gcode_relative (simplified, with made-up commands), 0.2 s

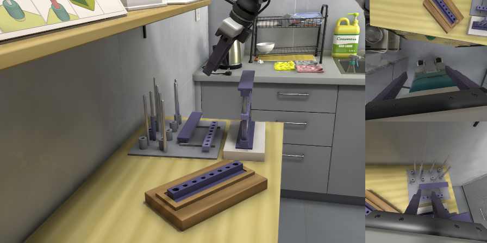R 487 -409 259, 43 -33 -84, -51 -86 7, 34. L 210 35 327, 0 0 -100, 0 -100 0, 128. Camera 600 649 493, -2 -94 -35, -100 4 -4

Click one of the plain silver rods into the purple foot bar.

T1 G91 G1 X35.9 Y23.5 Z-16.5 A0.2 B-1.9 C-2.2 S33.7
T2 G91 G1 X-0.1 Y-0.1 Z0.0
